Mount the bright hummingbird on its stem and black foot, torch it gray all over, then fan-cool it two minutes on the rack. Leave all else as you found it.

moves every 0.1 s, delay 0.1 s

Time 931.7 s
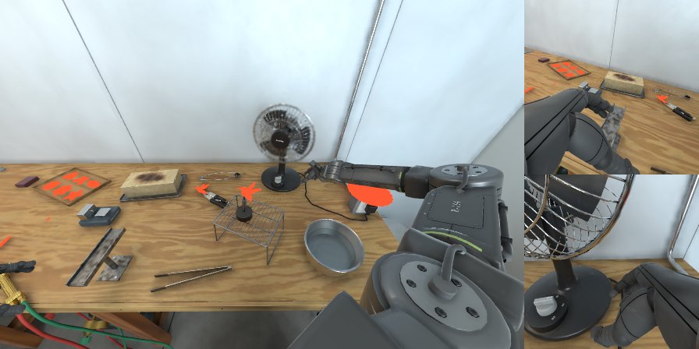C538 R544628406443579524539500592029t513510604i512568606m505536562r492534555l482533550e595563315 L385595284558567547563500423078t513506604i520415605m505416606r492466555l482467550e382566170 E464538

hold
hold
hold
hold
hold
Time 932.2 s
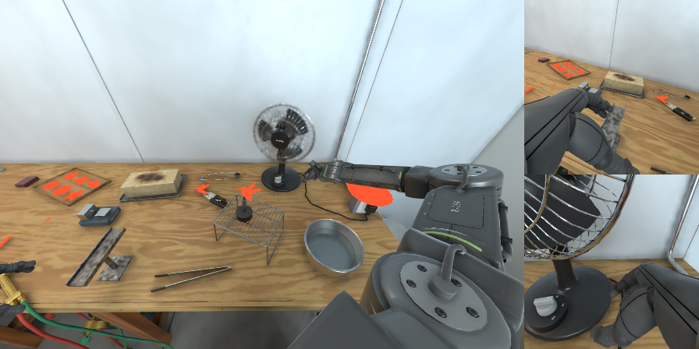C538 R544628406443579524539500592029t513510604i512568606m505536562r492534555l482533550e595563315 L385595284558567547563500423078t513506604i520415605m505416606r492466555l482467550e382566170 E464538

hold
hold
hold
hold
hold
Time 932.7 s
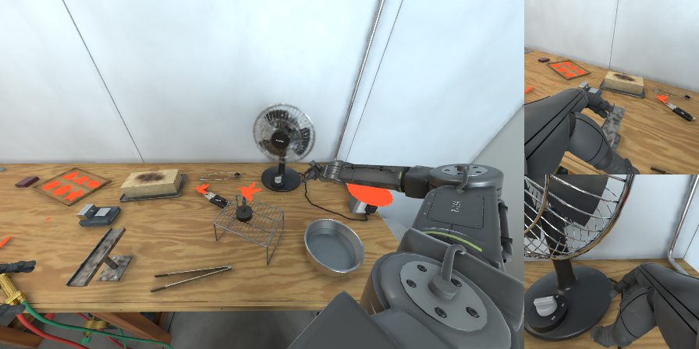C538 R544628406443579524539500592029t513510604i512568606m505536562r492534555l482533550e595563315 L385595284558567547563500423078t513506604i520415605m505416606r492466555l482467550e382566170 E464538

hold
hold
hold
hold
hold
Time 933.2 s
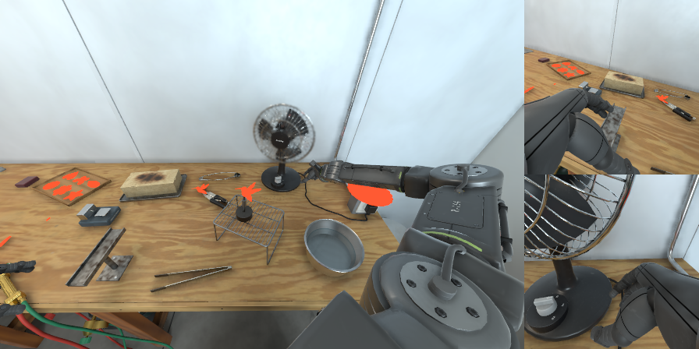C538 R544628406443579524539500592029t513510604i512568606m505536562r492534555l482533550e595563315 L385595284558567547563500423078t513506604i520415605m505416606r492466555l482467550e382566170 E464538

hold
hold
hold
hold
hold
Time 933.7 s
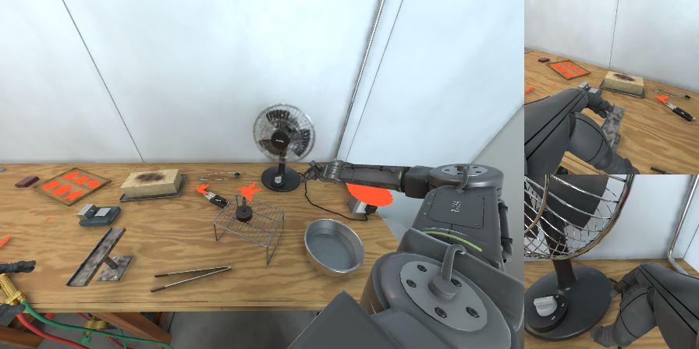C538 R544628406443579524539500592029t513510604i512568606m505536562r492534555l482533550e595563315 L385595284558567547563500423078t513506604i520415605m505416606r492466555l482467550e382566170 E464538

hold
hold
hold
hold
hold
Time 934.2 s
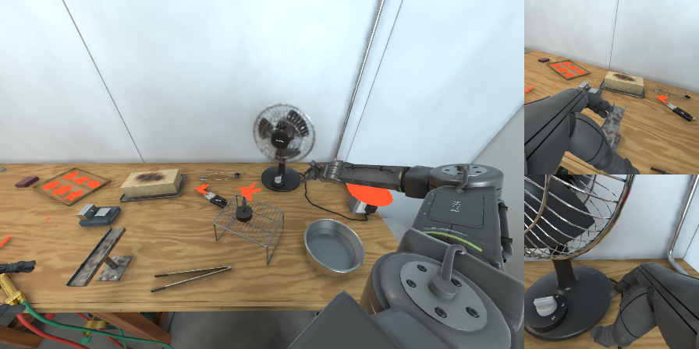C538 R544628406443579524539500592029t513510604i512568606m505536562r492534555l482533550e595563315 L385595284558567547563500423078t513506604i520415605m505416606r492466555l482467550e382566170 E464538

hold
hold
hold
hold
hold
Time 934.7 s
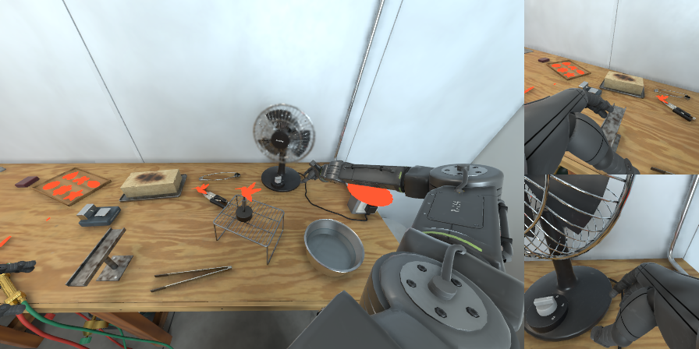C538 R544628406443579524539500592029t513510604i512568606m505536562r492534555l482533550e595563315 L385595284558567547563500423078t513506604i520415605m505416606r492466555l482467550e382566170 E464538

hold
hold
hold
hold
hold
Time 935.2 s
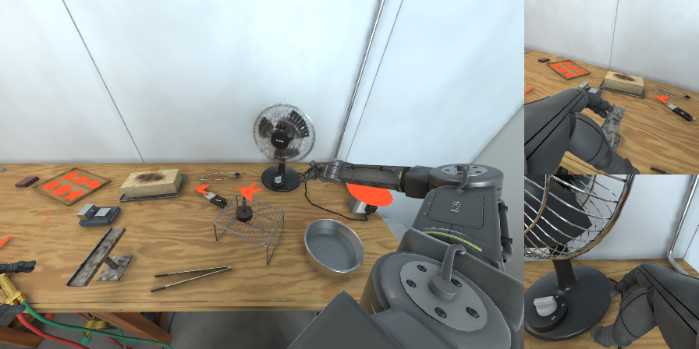C538 R544628406443579524539500592029t513510604i512568606m505536562r492534555l482533550e595563315 L385595284558567547563500423078t513506604i520415605m505416606r492466555l482467550e382566170 E464538

hold
hold
hold
hold
hold
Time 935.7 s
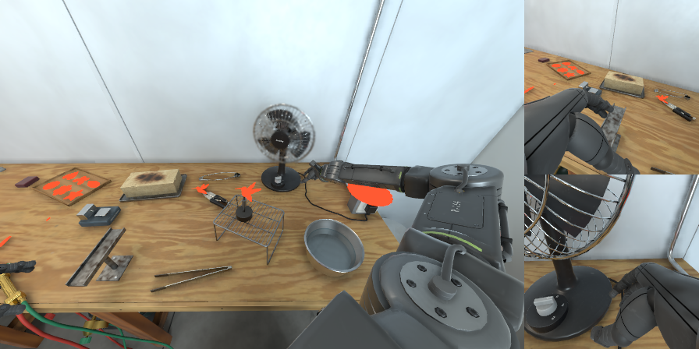C538 R544628406443579524539500592029t513510604i512568606m505536562r492534555l482533550e595563315 L385595284558567547563500423078t513506604i520415605m505416606r492466555l482467550e382566170 E464538

hold
hold
hold
hold
hold
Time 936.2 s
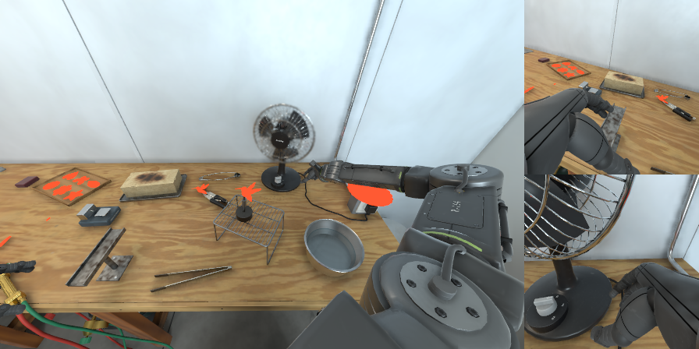C538 R544628406443579524539500592029t513510604i512568606m505536562r492534555l482533550e595563315 L385595284558567547563500423078t513506604i520415605m505416606r492466555l482467550e382566170 E464538

hold
hold
hold
hold
hold
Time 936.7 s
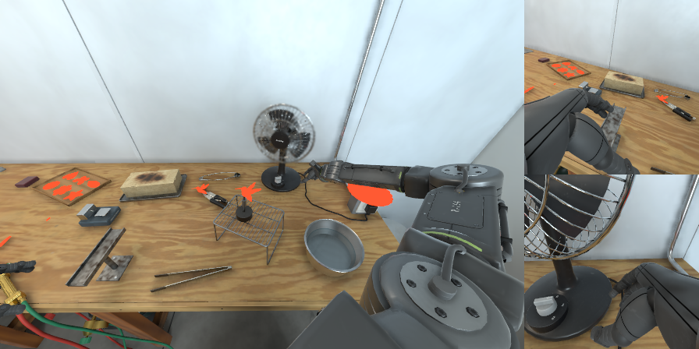C538 R544628406443579524539500592029t513510604i512568606m505536562r492534555l482533550e595563315 L385595284558567547563500423078t513506604i520415605m505416606r492466555l482467550e382566170 E464538

hold
hold
hold
hold
hold
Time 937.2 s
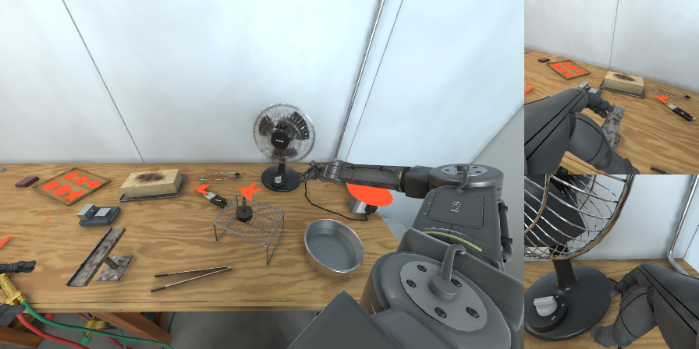C538 R544628406443579524539500592029t513510604i512568606m505536562r492534555l482533550e595563315 L385595284558567547563500423078t513506604i520415605m505416606r492466555l482467550e382566170 E464538

hold
hold
hold
hold
hold
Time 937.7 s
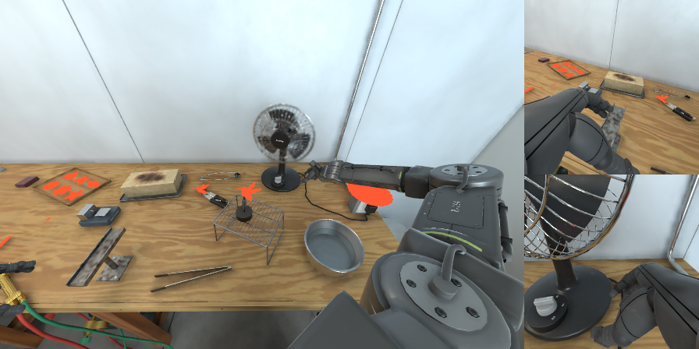C538 R544628406443579524539500592029t513510604i512568606m505536562r492534555l482533550e595563315 L385595284558567547563500423078t513506604i520415605m505416606r492466555l482467550e382566170 E464538

hold
hold
hold
hold
hold
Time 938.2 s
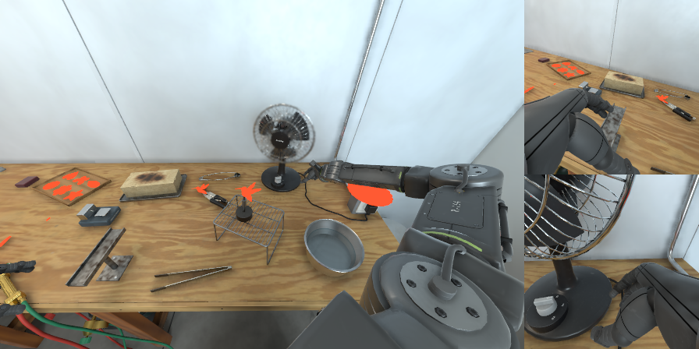C538 R544628406443579524539500592029t513510604i512568606m505536562r492534555l482533550e595563315 L385595284558567547563500423078t513506604i520415605m505416606r492466555l482467550e382566170 E464538

hold
hold
hold
hold
hold
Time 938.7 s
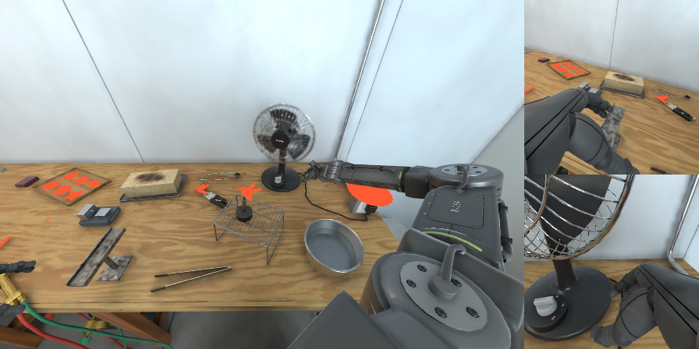C538 R544628406443579524539500592029t513510604i512568606m505536562r492534555l482533550e595563315 L385595284558567547563500423078t513506604i520415605m505416606r492466555l482467550e382566170 E464538

hold
hold
hold
hold
hold
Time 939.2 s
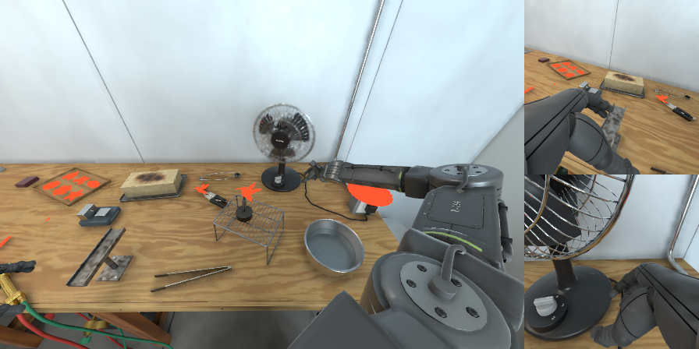C538 R544628406443579524539500592029t513510604i512568606m505536562r492534555l482533550e595563315 L385595284558567547563500423078t513506604i520415605m505416606r492466555l482467550e382566170 E464538

hold
hold
hold
hold
hold
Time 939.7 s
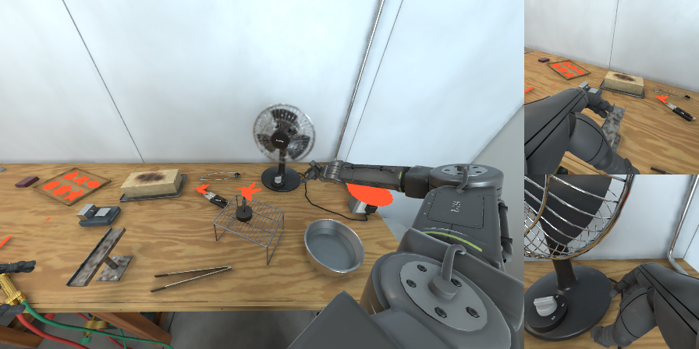C538 R544628406443579524539500592029t513510604i512568606m505536562r492534555l482533550e595563315 L385595284558567547563500423078t513506604i520415605m505416606r492466555l482467550e382566170 E464538

hold
hold
hold
hold
hold
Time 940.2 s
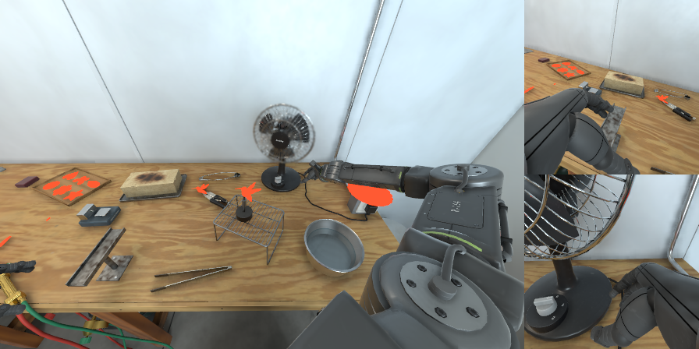C538 R544628406443579524539500592029t513510604i512568606m505536562r492534555l482533550e595563315 L385595284558567547563500423078t513506604i520415605m505416606r492466555l482467550e382566170 E464538

hold
hold
hold
hold
hold
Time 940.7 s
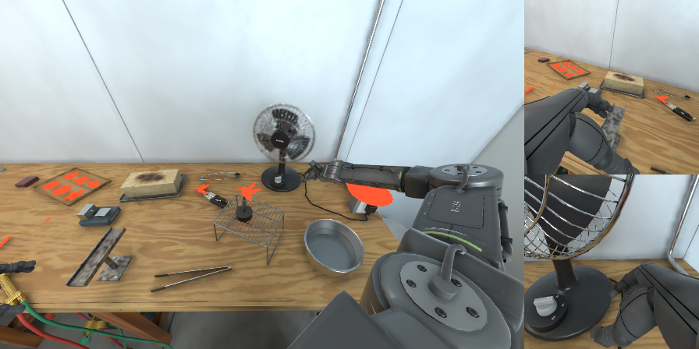C538 R544628406443579524539500592029t513510604i512568606m505536562r492534555l482533550e595563315 L385595284558567547563500423078t513506604i520415605m505416606r492466555l482467550e382566170 E464538

hold
hold
hold
hold
hold
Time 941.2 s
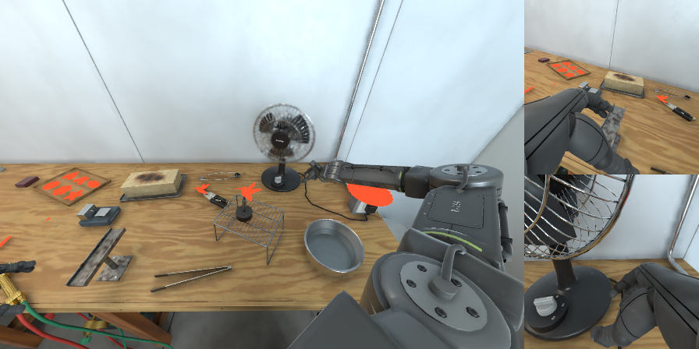C538 R544628406443579524539500592029t513510604i512568606m505536562r492534555l482533550e595563315 L385595284558567547563500423078t513506604i520415605m505416606r492466555l482467550e382566170 E464538

hold
hold
hold
hold
hold
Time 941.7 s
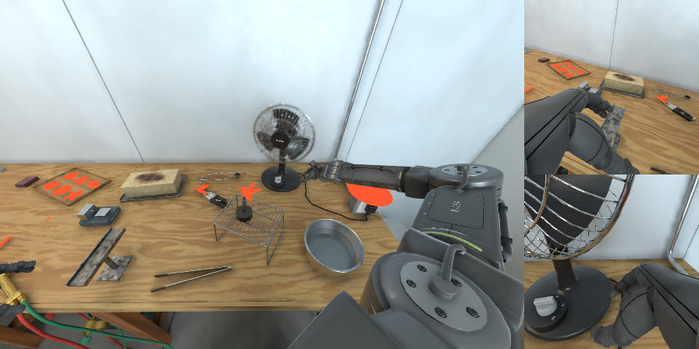C538 R544628406443579524539500592029t513510604i512568606m505536562r492534555l482533550e595563315 L385595284558567547563500423078t513506604i520415605m505416606r492466555l482467550e382566170 E464538

hold
hold
hold
hold
hold
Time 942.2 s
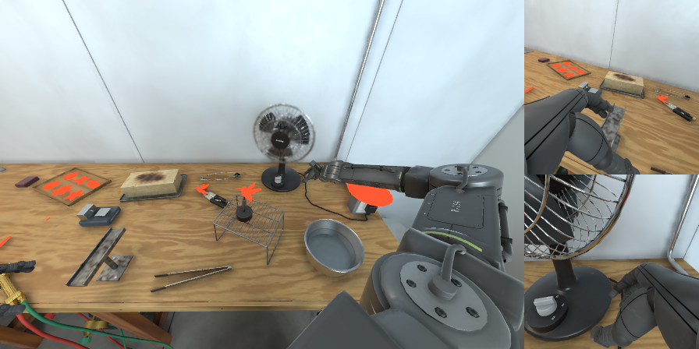C538 R544628406443579524539500592029t513510604i512568606m505536562r492534555l482533550e595563315 L385595284558567547563500423078t513506604i520415605m505416606r492466555l482467550e382566170 E464538

hold
hold
hold
hold
hold
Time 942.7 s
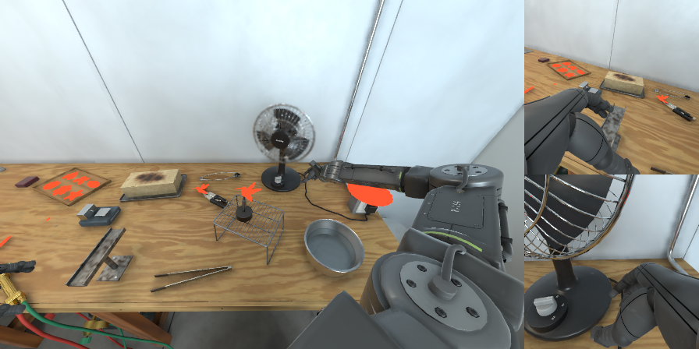C538 R544628406443579524539500592029t513510604i512568606m505536562r492534555l482533550e595563315 L385595284558567547563500423078t513506604i520415605m505416606r492466555l482467550e382566170 E464538

hold
hold
hold
hold
hold
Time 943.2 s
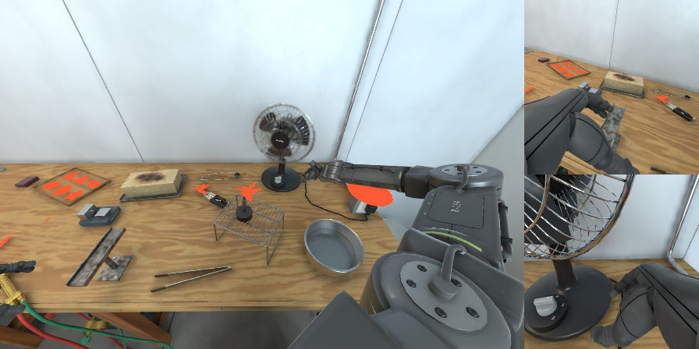C538 R544628406443579524539500592029t513510604i512568606m505536562r492534555l482533550e595563315 L385595284558567547563500423078t513506604i520415605m505416606r492466555l482467550e382566170 E464538

hold
hold
hold
hold
hold
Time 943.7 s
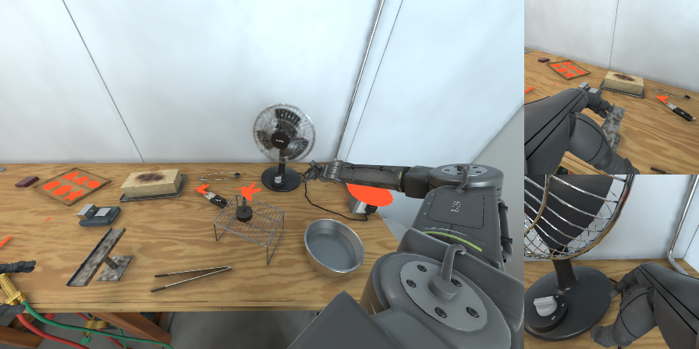C538 R544628406443579524539500592029t513510604i512568606m505536562r492534555l482533550e595563315 L385595284558567547563500423078t513506604i520415605m505416606r492466555l482467550e382566170 E464538

hold
hold
hold
hold
hold
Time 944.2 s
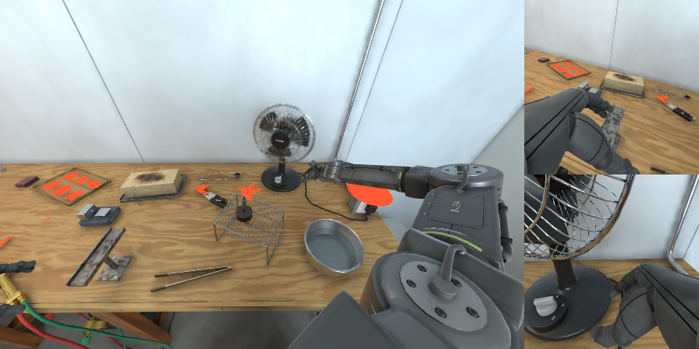C538 R544628406443579524539500592029t513510604i512568606m505536562r492534555l482533550e595563315 L385595284558567547563500423078t513506604i520415605m505416606r492466555l482467550e382566170 E464538

hold
hold
hold
hold
hold
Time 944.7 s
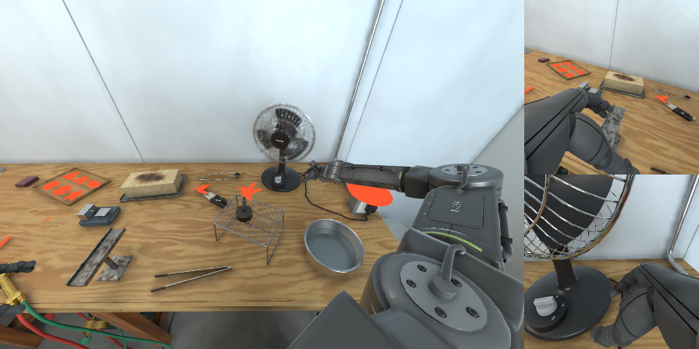C538 R544628406443579524539500592029t513510604i512568606m505536562r492534555l482533550e595563315 L385595284558567547563500423078t513506604i520415605m505416606r492466555l482467550e382566170 E464538

hold
hold
hold
hold
hold
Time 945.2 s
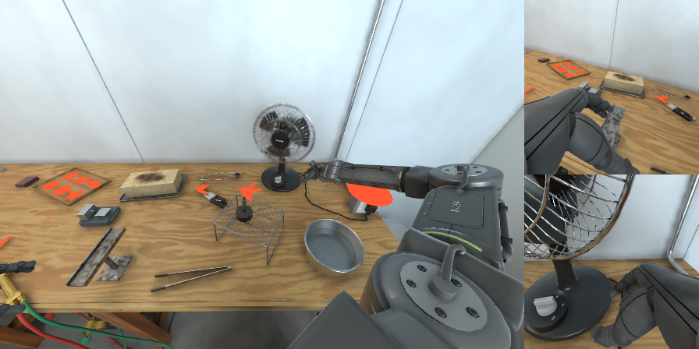C538 R544628406443579524539500592029t513510604i512568606m505536562r492534555l482533550e595563315 L385595284558567547563500423078t513506604i520415605m505416606r492466555l482467550e382566170 E464538

hold
hold
hold
hold
hold
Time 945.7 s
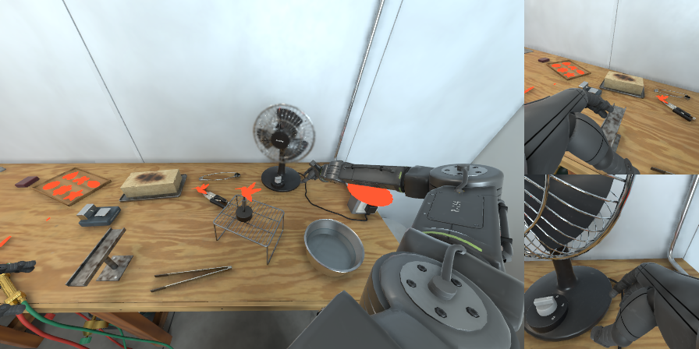C538 R544628406443579524539500592029t513510604i512568606m505536562r492534555l482533550e595563315 L385595284558567547563500423078t513506604i520415605m505416606r492466555l482467550e382566170 E464538

hold
hold
hold
hold
hold
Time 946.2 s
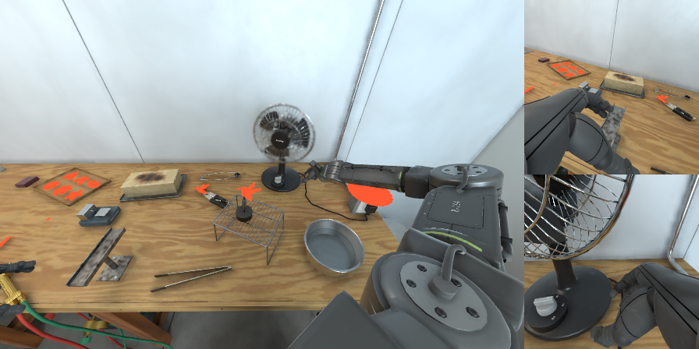C538 R544628406443579524539500592029t513510604i512568606m505536562r492534555l482533550e595563315 L385595284558567547563500423078t513506604i520415605m505416606r492466555l482467550e382566170 E464538

hold
hold
hold
hold
hold
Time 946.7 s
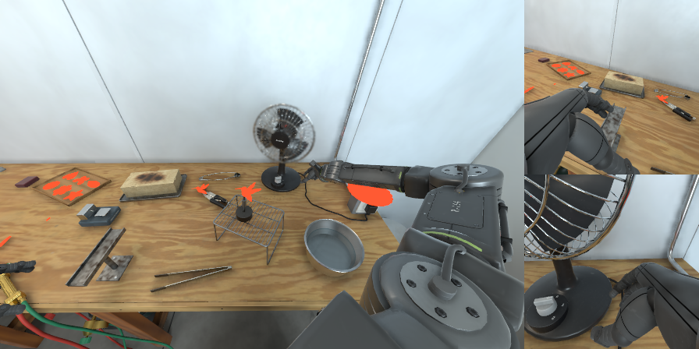C538 R544628406443579524539500592029t513510604i512568606m505536562r492534555l482533550e595563315 L385595284558567547563500423078t513506604i520415605m505416606r492466555l482467550e382566170 E464538

hold
hold
hold
hold
hold
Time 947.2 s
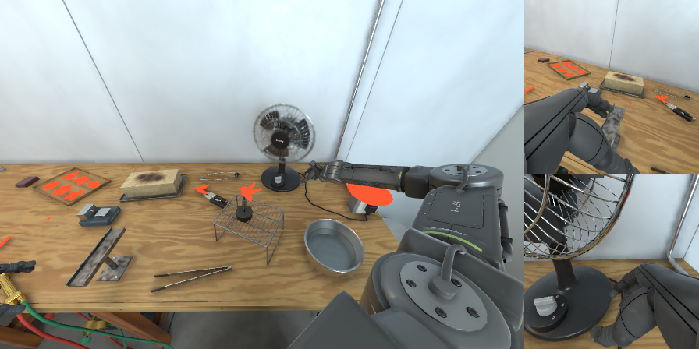C538 R544628406443579524539500592029t513510604i512568606m505536562r492534555l482533550e595563315 L385595284558567547563500423078t513506604i520415605m505416606r492466555l482467550e382566170 E464538

hold
hold
hold
hold
hold
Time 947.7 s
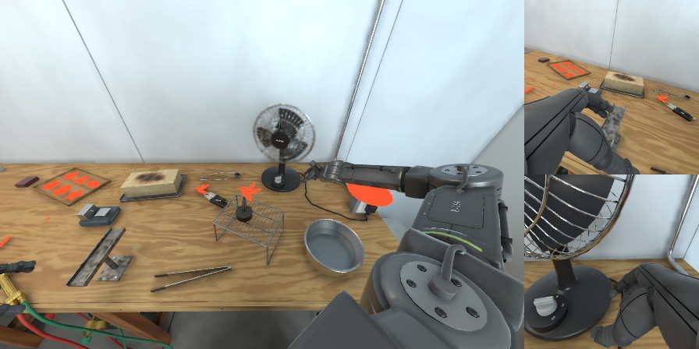C538 R544628406443579524539500592029t513510604i512568606m505536562r492534555l482533550e595563315 L385595284558567547563500423078t513506604i520415605m505416606r492466555l482467550e382566170 E464538

hold
hold
hold
hold
hold
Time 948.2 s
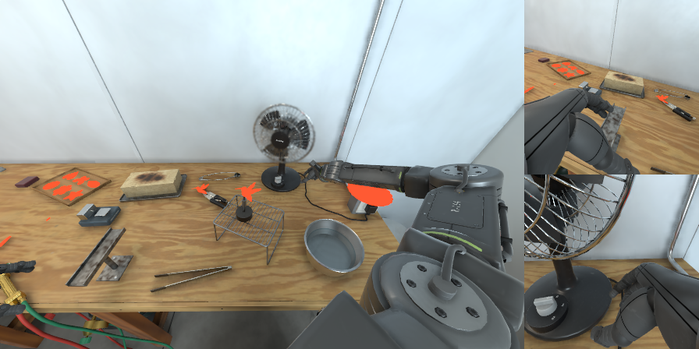C538 R544628406443579524539500592029t513510604i512568606m505536562r492534555l482533550e595563315 L385595284558567547563500423078t513506604i520415605m505416606r492466555l482467550e382566170 E464538

hold
hold
hold
hold
hold
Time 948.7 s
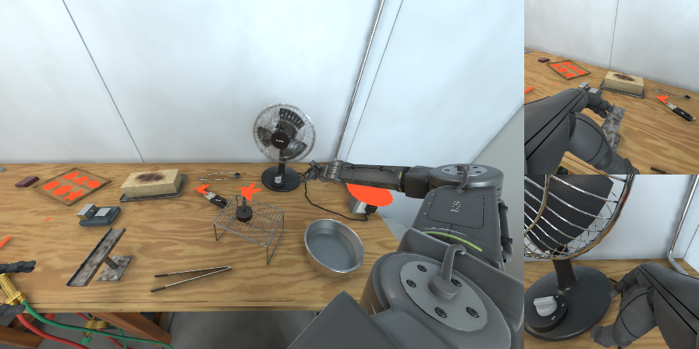C538 R544628406443579524539500592029t513510604i512568606m505536562r492534555l482533550e595563315 L385595284558567547563500423078t513506604i520415605m505416606r492466555l482467550e382566170 E464538

hold
hold
hold
hold
hold
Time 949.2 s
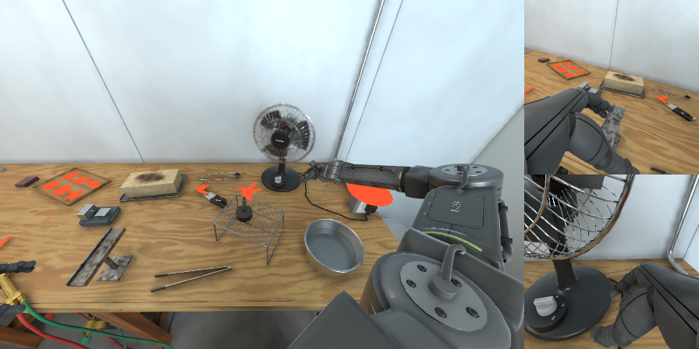C538 R544628406443579524539500592029t513510604i512568606m505536562r492534555l482533550e595563315 L385595284558567547563500423078t513506604i520415605m505416606r492466555l482467550e382566170 E464538

hold
hold
hold
hold
hold
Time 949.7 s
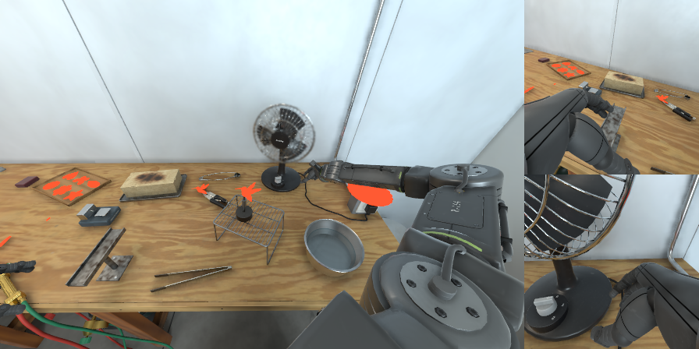C538 R544628406443579524539500592029t513510604i512568606m505536562r492534555l482533550e595563315 L385595284558567547563500423078t513506604i520415605m505416606r492466555l482467550e382566170 E464538

hold
hold
hold
hold
hold
